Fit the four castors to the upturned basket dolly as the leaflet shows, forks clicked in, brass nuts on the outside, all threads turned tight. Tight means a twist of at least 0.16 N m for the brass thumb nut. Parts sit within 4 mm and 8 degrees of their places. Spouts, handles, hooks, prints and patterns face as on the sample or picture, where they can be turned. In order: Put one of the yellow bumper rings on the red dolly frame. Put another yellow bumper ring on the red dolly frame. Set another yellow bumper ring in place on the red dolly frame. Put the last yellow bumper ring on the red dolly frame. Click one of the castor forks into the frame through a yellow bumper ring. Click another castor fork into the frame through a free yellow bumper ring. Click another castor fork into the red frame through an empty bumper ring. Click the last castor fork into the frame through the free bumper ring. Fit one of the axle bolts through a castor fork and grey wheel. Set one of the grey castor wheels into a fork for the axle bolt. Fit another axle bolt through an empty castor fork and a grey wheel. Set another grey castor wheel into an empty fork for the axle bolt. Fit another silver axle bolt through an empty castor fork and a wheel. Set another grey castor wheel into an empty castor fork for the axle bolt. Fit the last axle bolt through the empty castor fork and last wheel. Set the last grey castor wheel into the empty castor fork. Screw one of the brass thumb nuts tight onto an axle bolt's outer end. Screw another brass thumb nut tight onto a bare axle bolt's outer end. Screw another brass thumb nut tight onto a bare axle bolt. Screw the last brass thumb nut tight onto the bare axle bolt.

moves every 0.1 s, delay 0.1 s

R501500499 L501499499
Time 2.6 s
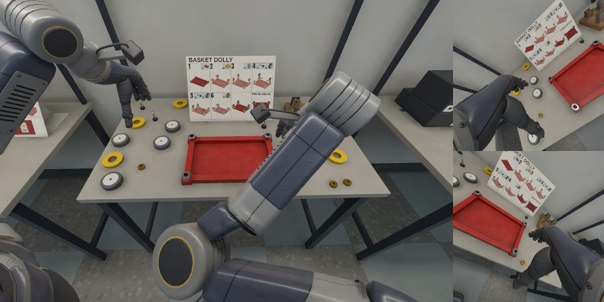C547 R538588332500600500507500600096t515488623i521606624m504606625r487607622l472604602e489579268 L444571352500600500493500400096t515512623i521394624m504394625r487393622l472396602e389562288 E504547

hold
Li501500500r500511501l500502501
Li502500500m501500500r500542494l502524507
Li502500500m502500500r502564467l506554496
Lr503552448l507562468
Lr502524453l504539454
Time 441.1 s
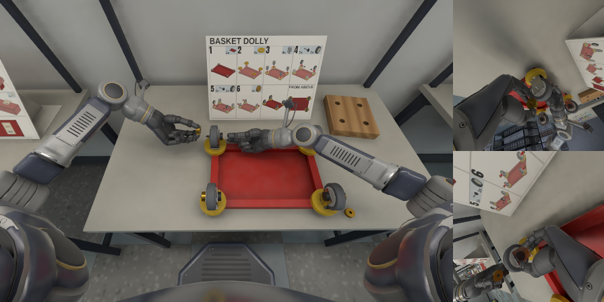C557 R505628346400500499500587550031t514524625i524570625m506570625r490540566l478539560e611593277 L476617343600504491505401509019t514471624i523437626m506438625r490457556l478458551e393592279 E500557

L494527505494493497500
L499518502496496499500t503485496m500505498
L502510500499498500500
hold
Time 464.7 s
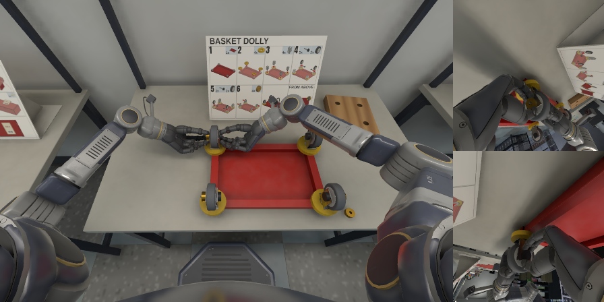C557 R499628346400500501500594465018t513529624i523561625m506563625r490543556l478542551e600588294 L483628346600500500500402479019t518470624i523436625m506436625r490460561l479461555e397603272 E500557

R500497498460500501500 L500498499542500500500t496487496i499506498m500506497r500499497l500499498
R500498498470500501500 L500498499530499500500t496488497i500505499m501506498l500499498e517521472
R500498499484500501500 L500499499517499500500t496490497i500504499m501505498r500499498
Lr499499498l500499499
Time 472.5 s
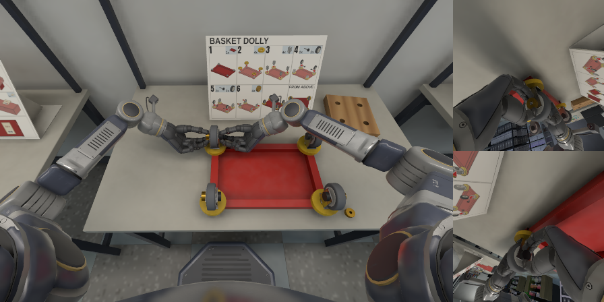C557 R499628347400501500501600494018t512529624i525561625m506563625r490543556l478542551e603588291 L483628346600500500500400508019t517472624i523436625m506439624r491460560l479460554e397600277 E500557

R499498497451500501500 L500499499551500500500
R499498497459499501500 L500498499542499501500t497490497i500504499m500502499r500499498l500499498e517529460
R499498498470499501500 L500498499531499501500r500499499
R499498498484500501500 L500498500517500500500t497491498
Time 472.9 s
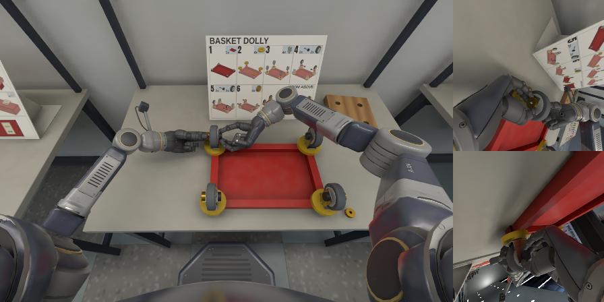C557 R499627346400501499501568427018t512529624i525561625m506563625r490543556l478542551e590586302 L483628346600501501501423436020t516471624i523435625m506437625r490459557l478459552e401613256 E500557

R499498498495500501500t505516495i497492497 Lr500498499
R499498498499500501500 L500499499t498489497i499506498m500505498
Lt499487496m500506498
Lt499485496i499507498
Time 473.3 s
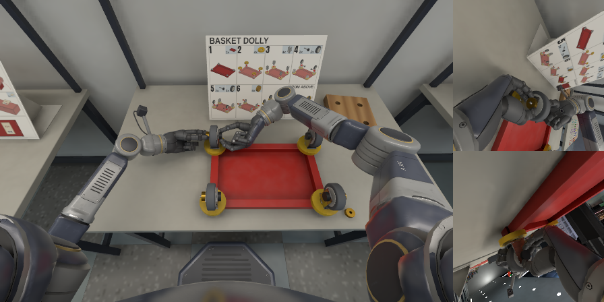C557 R498627346400500499501560420018t512529624i524562625m506563625r490543556l478542551e586586304 L483628346600500501501429429020t515471624i524435625m506437625r490457556l478458551e404616252 E500557

hold
hold
Lm500507497
Rt507516495i498491497
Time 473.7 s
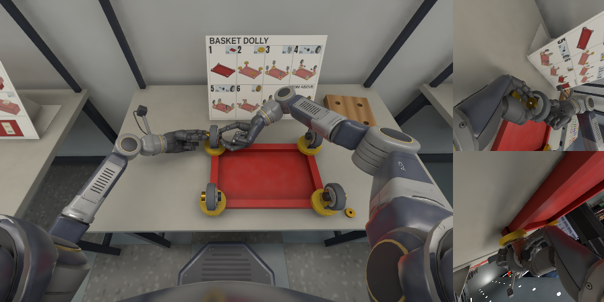C557 R499627346400500499501560420018t512529624i524562625m506563625r490543556l478542551e586587304 L483628346600500500501429429019t515470624i524435625m506437625r490457556l478458551e404616252 E500557

hold
hold
R499499498511500501500 L500499499489500500500t500493498i500504499m500503499
R499499498524500501500 L500499499477500500500t499500500i500501500m500501500
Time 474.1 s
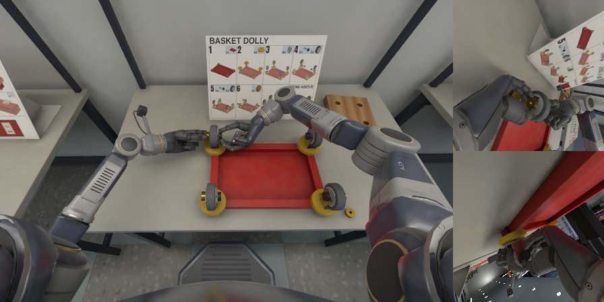C557 R498627346400500499501561420018t512529624i525562625m506563625r490543556l478542551e586587304 L483628346600500500501429429019t515470624i524435625m506437625r490457556l478458551e404616252 E500557

R499499499537501500500 L500500499464500500500t500502500i500498500m500499500e481472537
R499500500546501500500 L500501498455500500500t501502500i499497500m500498500
R499500501551500501500t498517495 L500500499451500500500t502501500e492467550
R499500501552500501500 L500500500449500500500i500499500
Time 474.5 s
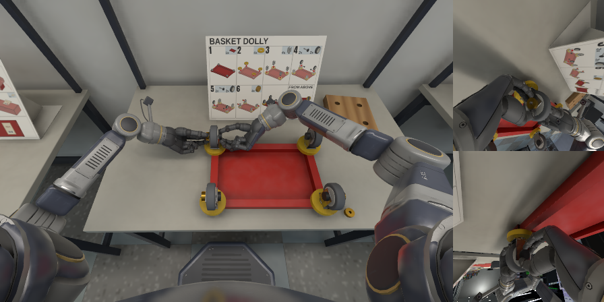C557 R498628346400500499501594467018t520529624i524563625m505561625r490543556l478542551e597587297 L483628346600501500501402481024t514473624i523433625m506435625r490457556l478458551e397606267 E500557

R499499501553501501500t496517495m501494497e520517467 L500500500449500500500i500501500
R499498501551501501500 L500500499452500499500i500503500m500502500r500503510l501502508
R499497500542500501500 L500499499460500499500t501499500i500504500
R499497500530500500500 L500499499473500500500t501495499i501500500e515491522
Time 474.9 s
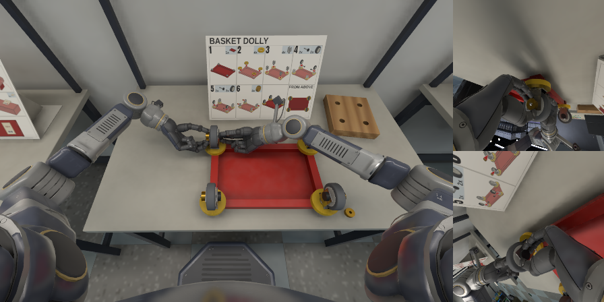C557 R498628346400500499500592538018t517529624i524563625m506562625r490543556l478542551e605594283 L483628346600500500500415552025t514475624i523434625m506435625r490459561l479460555e401596286 E500557

R499497499508500500500 L500500499495500500500t502489497i500501499m500503498r500499500l500500501
R499498499485500501500e499490513 L500500499517500500500t502483495i499504498m500506497r500500497l500500497
R499498499467500500500 L499500498535500500500i499506498m499507497r500500497
R499499499457500500500 L499500498545500500500t500487497i499504499r500500497e482514465
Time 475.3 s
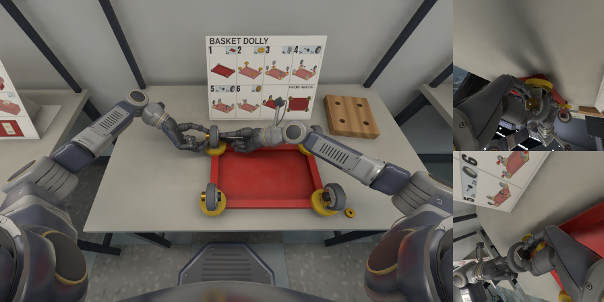C557 R498628346400500499500593537018t513529624i524561625m507563625r490543556l478542551e606595280 L483628346600500500500413550020t516471624i523435624m506436624r490460563l479460557e402594289 E500557

R499499498452500500500m499490496 L499500498549500500500t499485496i499505499m500506498r500500497l501499498
R499499498451500500500 L499500499550500501500t498485496l501499498
R499498498451499500500e472491531 L499500499550500501500r500500497l501499498e501529454
R499498498453499501500 L499499499549500500500t497486496l500500498
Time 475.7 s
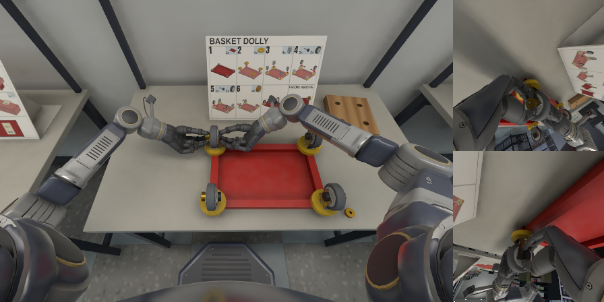C557 R498628346400501500501594466018t512529624i524561625m506563625r490543556l478542551e600589293 L483628346600500500500402480020t517471624i523435624m506436624r490460560l479460554e397603271 E500557

R499498498461500501500t505516496 L500499499540500500500
R499498497471500501500 L500499499530499501500t494487496r500499498l500500498e516520472
R499497497484500501500t509516496m499489496 L500499498517499501500
hold
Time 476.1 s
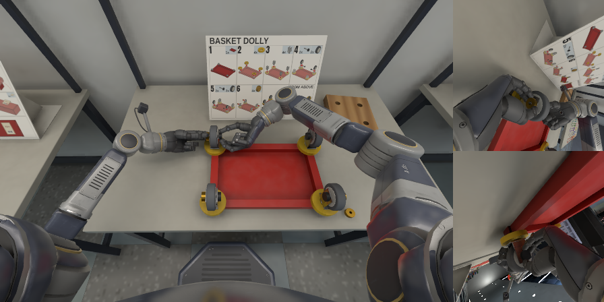C557 R498628346400501499501565424017t508530624i525561625m506563625r490543556l478542551e588588302 L483628346600501501501426433019t520470624i523435625m506437624r490459558l479460552e402615255 E500557

Rt511516496 Lt491487496r499499499l500499499
hold
Rt512516496 Lt489487496r499499499
Rt507512497i498493498m500492497 Lt493490497i500504499m500504499
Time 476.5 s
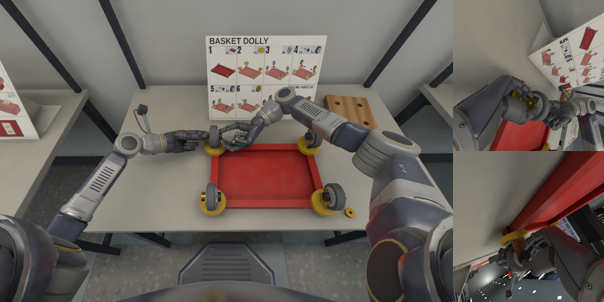C557 R498628346400500500501563423017t511530624i525561625m506563625r490543556l478542551e587588303 L483628346600501501501427432019t520470624i523435625m506437624r490458556l478459551e403615253 E500557

Rt502504499i499498499m500497499 Lt497497499i500501499m500501499
Rt499499500i500501500m500501500 Lt500501500i500499500m500499500
Rt499498500i500502500m500502500 Lt500502500i500498500m500498500
Rt499497500i500503500m500503500 Lm500498500
R499499498t499496500i500504500m500504500 L500499499
Rm500504500
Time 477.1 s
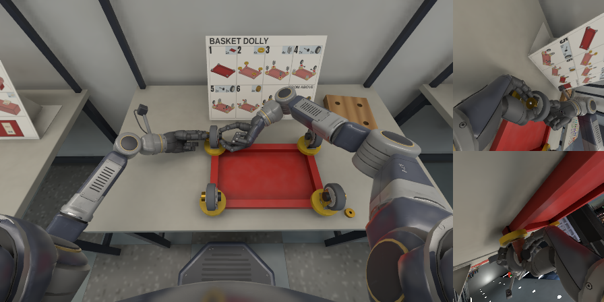C557 R498627346400500500500563422022t511528624i525563625m506566625r490543556l478542551e587588303 L483628346600501501501427432024t520473624i523433625m506435624r490458556l478459551e403615253 E500557

Ri499503500 Li500501500
Rm500503500
Ri500503500
R500500498502500500500 L500499499497500500500
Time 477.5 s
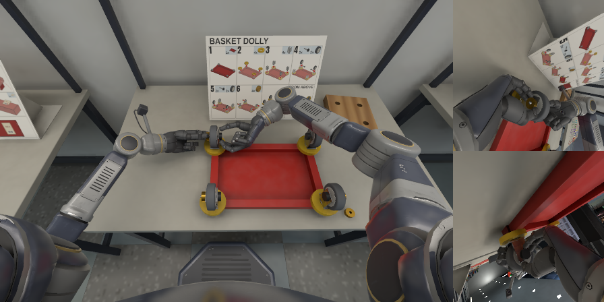C557 R498627346400500500500563422028t510525624i525566625m506569625r490543556l478542551e587588303 L483628346600501501501427432024t520473624i523433625m506434624r490458556l478459551e403616253 E500557

R500500498507500500500 L500499499483500499500
R500501498512500500500i500501501e509496497 L500500499467500499500
R500501499515500500500m499500501 L500500499459500500500
R500500500515500500500m500499501 L500500499458500500500e489470544
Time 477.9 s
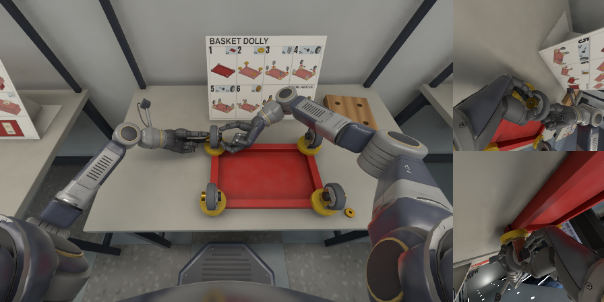C557 R498627346400500499500572430029t510524624i525567625m506570625r490543556l478542551e589587302 L483628346600500501500409460024t520473624i523433625m506434624r490458556l478459551e399611261 E500557

R499500500515500500500m500498500 L500500499458500500500
R499500499515500500500 L499499500459500500500
R499500499515500500500m500499500 L499499499459500500500
R499500499514500500500i501499500 L500500499461500500500e514483534
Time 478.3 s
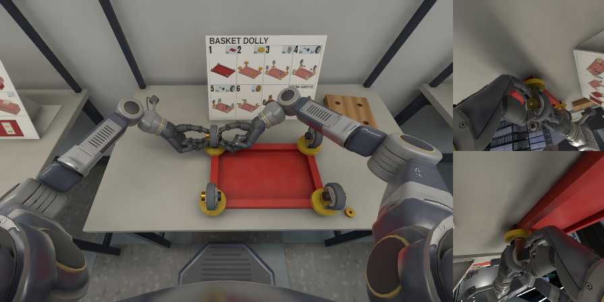C557 R498627346400500499501585448029t510524624i525568625m506569625r490543556l478542551e594587299 L483628346600501501501402522025t520473624i523433625m506434624r490458556l478459551e397599278 E500557

R499499499509500500500 L500500499476500499500
L500500499
L500500499499500500500
Ri500499500
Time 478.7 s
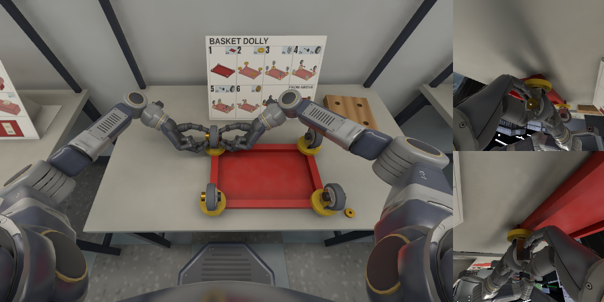C557 R498627346400500499501590457029t510524624i525568625m506568625r490543556l478542551e596587297 L483628346600500501500413549025t520474624i523433625m506434624r490458556l478459551e401595287 E500557

hold
hold
Lt501498499
hold
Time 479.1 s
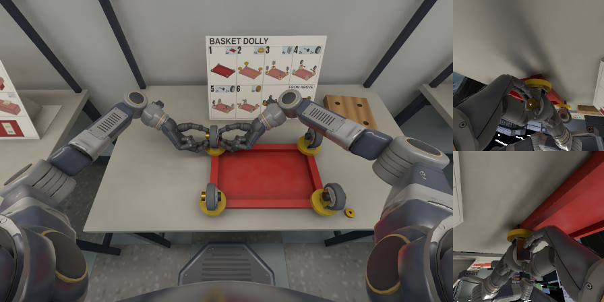C557 R499627346400500499501590457028t510524624i525567625m506568625r490543556l478542551e596587297 L483628346600501501500413549025t520474624i523433625m506434624r490458556l478459551e401595287 E500557

hold
R499500500i500498499 L500499499
R498500500t505505500i498495500m500496500r500497510l501497509 L501499499t495502501i501502501m501502501r500502510l501502509
Rt505506500m500495500 Li501503501m501503501
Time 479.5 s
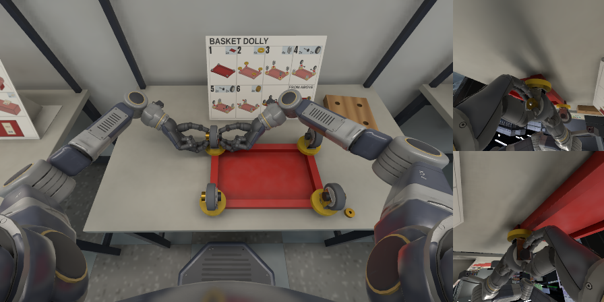C557 R498628346400500499501590457028t510524624i525566625m506568625r490543556l478542551e596587297 L483628346600501501500413549025t520473624i523433625m506434624r490458556l478459551e401595287 E500557

Rt504506500l501498507 Lm500503501
Rt501505500i499494500m500495500 Li500505500m500505500
Rt501499500m501500500 Li500506500m500505500
Rt501501499i500497499m500499499 Li500502500m500505500
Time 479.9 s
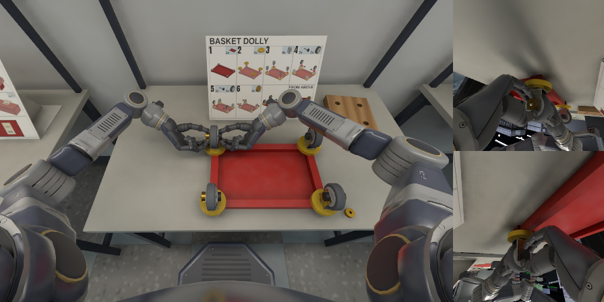C557 R499628346400501499501590457021t514528625i524565626m506564626r490540566l479539560e596587297 L483628346600501501501413550024t515476625i524436626m506438625r490460566l479461560e401595287 E500557

Rt502513496i499493497m500494497r500500499l500500499 L502498500501500499500t500497499i500503499m500501499
Rt502525492i498488496m499488495r500500497l501500497 Lt501485496i499508497m499505497r500500498l500500498
Rt503532487i497483494m499485493 Lt502474492i498513495m499511494r500500497
Rt503531488r500500497 Lt503468489i497517494m499514493l501500497
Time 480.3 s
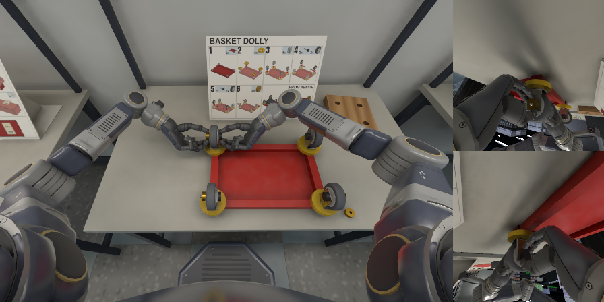C557 R499628346400501499501590457018t515530624i524564625m506563625r490540564l479539558e596587297 L483628346600501500501413549020t515473624i524437626m506440625r490460565l479461559e401595287 E500557

Rr500500497l501500497 L501498500502500499500t503470489i497517494r500500497
Rt504529488m500486494 L501498500514500499500t503470489i497517494m500514494r500500497l501500497
Rr500500497 L501499500528500500500
Rr500501497l500500498 L501498500534500500500r500500497l500500498e489512474
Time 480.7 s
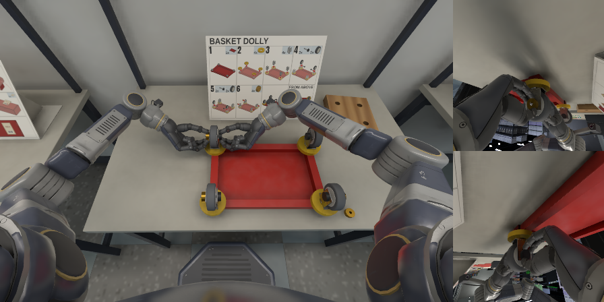C557 R499628346400501499501590457017t513531624i524563625m505563625r490540561l480539555e596587297 L483628346600501500501407537018t516472624i525438626m506441625r490460562l479461556e400596285 E500557

L502498500535499499500i496518493r500499497l500500498
R498499498500500501500 L502498501536499499500e495517470
Rt508529488m500485493r500501498l500501499 L502498502536499499500t496470489i496517494m499511494r500499497l500499498
L501497502536499500500t493470488r500499498l500499498
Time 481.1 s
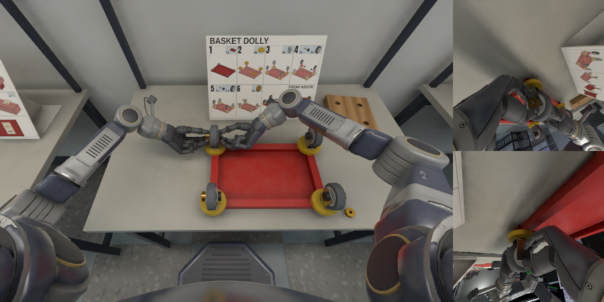C557 R499627347400500499501591458016t510531624i524562625m506563625r490541558l479539553e597587297 L483628345600501500501401487017t523472624i524437626m506443625r490459559l479460554e397602273 E500557

L501496502534499500500
Rt512529488m499484493r500501499l500501499 L502497502522500499500t490471489i498520493r500499499l500499499
L502497502509500499500t489472489i499519494r500499499l500499499
Rt515529488l500501499 Li498521492
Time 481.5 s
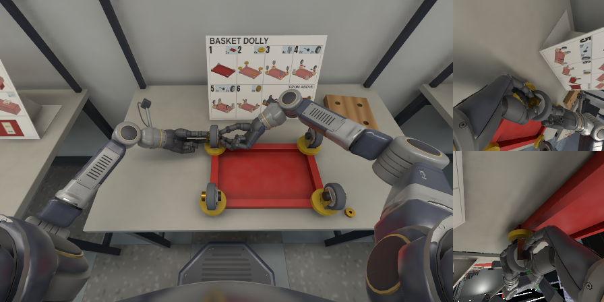C557 R499627347400500499500591458016t508532623i525561625m507564625r490542557l478540552e597587297 L483628346600501500501412452016t523471624i523436626m505443625r490458557l478459552e399610261 E500557

Rr499501499l500501499 L502496501t488471489i497519493r500499499
Rt512523492i497490496m499488495 Lt495479493i498514495m500507496
Rt504508498i499496499m500496498r500500499 Lt497493498i499505499m500503499
Rt500499500i500501500m500501500r501499501l500499501 Lt501501500i500499500m500499500r500501500
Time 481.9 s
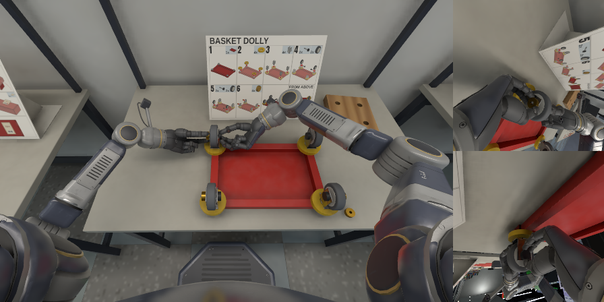C557 R499627347400500499500591458016t508531623i525561625m506564625r490543556l478542551e597587297 L483628346600501500501412452016t523471624i524437626m505443624r490457556l478459551e399611261 E500557

Rt500498500i500502500m500502500 Lt500502500i500498500m500498500
Rt501497500i500504500m500503500 Lt500503500i500496500m500496500
Rt501496500i500505500m500504500 Lt500504500i500495500m500496500
Rt504495500i499507500m500505500r500499502l501499502 Lt496505500i500494500m501489500r500501504l500501504
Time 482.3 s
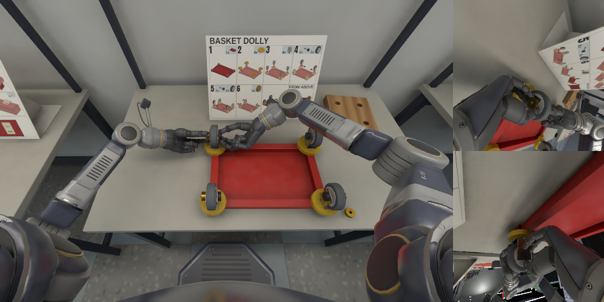C557 R499627347400500500500591458021t507528623i525563625m507566625r491542557l478540552e597587297 L483628346600501500501413452022t523474624i524435626m504440625r490458556l478459551e400611260 E500557

Rt505497501i499507501m500505501r499499506l501499505 Lt494501500m501489500r500501503l500501503
Rt506499501i499506501m500505501 Lt493499500i500496500m502490500r500501507l501502506
Ri499505501r500499504 Lm502496501
Ri499505501r500499503l500500502 Lm501501500r500500503l500500503
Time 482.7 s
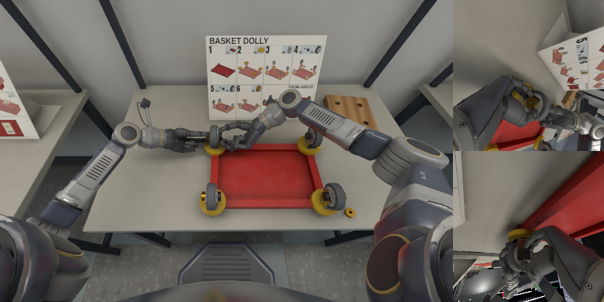C557 R498627347400500499500591458029t513525624i524568625m506570625r490541562l479539556e596587297 L483628346600501500501413451031t517476624i523432625m506428625r490460561l478460556e400611260 E500557

Rt501500500r500500502l500500502 Lt499500500i501497500m500503500r500500502l500500502
Rt501500500i500504501r500500502 Lt499500500m500503500r500500502l500500502
Rl500500502 Lm500503500
Rr500500501 Li501499501m500503501r500500502
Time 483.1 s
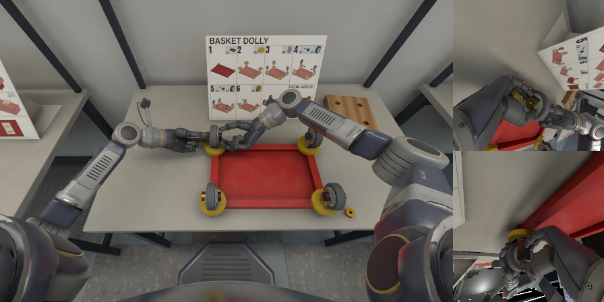C557 R498627347400500499500591458030t515525624i523569625m506571625r490540565l478539558e596587297 L483628346600501500501413451031t515475624i524429625m506430625r490460565l478461559e400611260 E500557

Ri501504501 Li500501500
R501500497500500500500 L499499499i500502500
R504500498m499501501 L496498498
R509497498i501501501m500498500l501500500 L490495498
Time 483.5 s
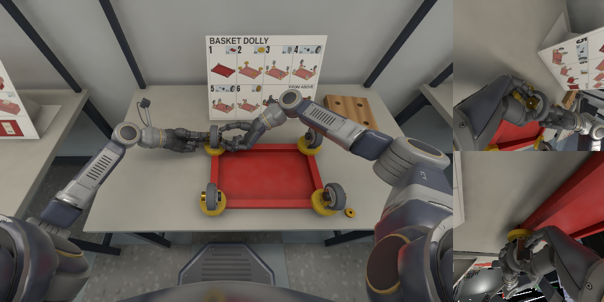C557 R499627346400500499500591458032t515525624i524572626m506572626r490540566l478539560e597587297 L483628346600501500500413451029t515475624i524430625m506432626r490460566l478461559e400611260 E500557

R515491499i500497500m500496500 L486491499m500499499e493494498
R516481500 L485481499e490489500
R515470499i500497499 L486471499e488487502
R510460499 L490460499m500499500e487484506
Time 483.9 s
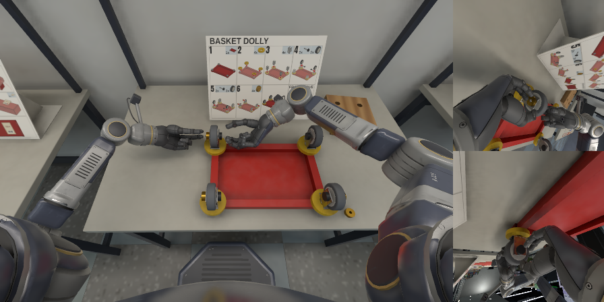C557 R505622346400500500500590457030t515525624i524570626m506569626r490540566l479539560e600586295 L477622346600501500501413451029t515475624i524431625m506432625r490460566l478461559e397609259 E500557

R506454499 L495454499e486481510
R502455499 L498455499e488480512
R501460499 L500460499e490482512
R500471499 L501471499
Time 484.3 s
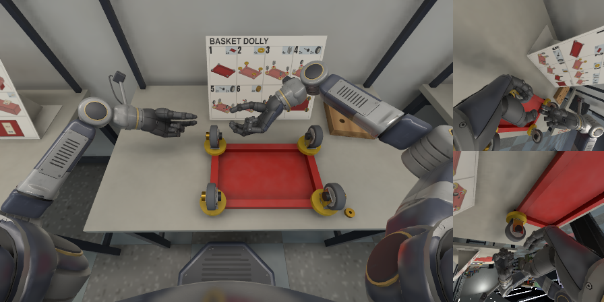C557 R507603346400500500500591457029t515525624i524569625m506569626r490540566l479539560e605577295 L475603346600501500501413451030t515476624i524431625m506431625r490460566l478461559e391601263 E500557

R500482499 L501482499
R500491499 L500492499
L500497499
hold
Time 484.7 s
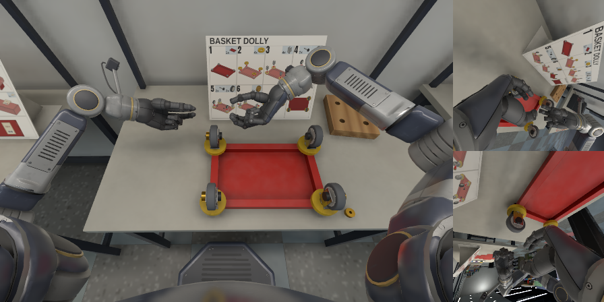C557 R507596346400500500500590457029t515525624i524569625m506569626r490540566l479539560e605572296 L475596346600501500501413451030t515476624i524431625m506431625r490460566l478461559e389597265 E500557

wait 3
R501500499
R501501500
hold
hold
